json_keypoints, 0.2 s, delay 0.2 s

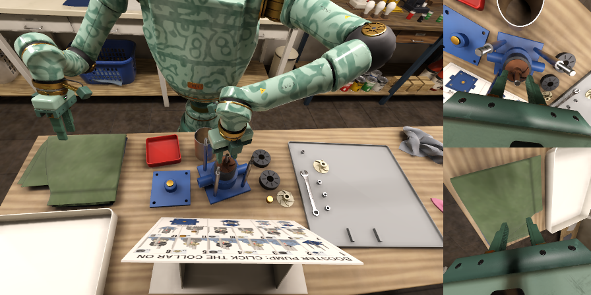R 446 -315 171, 34 -2 -94, 91 25 33, 38. L 425 156 146, -1 1 -100, -49 87 1, 38. Base. Camera 770 148 660, -59 -2 -81, -14 99 8
{"right": {"points": [404.6, -312.6, 284.3, 419.0, -322.5, 162.1, 472.0, -308.2, 180.9]}, "left": {"points": [426.4, 155.7, 266.0, 410.3, 181.9, 146.4, 439.2, 131.1, 145.7]}, "base": [0.0, 0.0, 0.000]}

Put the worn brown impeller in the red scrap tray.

{"right": {"points": [404.3, -312.6, 284.5, 418.8, -322.6, 162.2, 471.8, -308.3, 181.1]}, "left": {"points": [425.0, 156.0, 246.3, 409.6, 181.8, 126.6, 438.4, 131.1, 126.1]}}
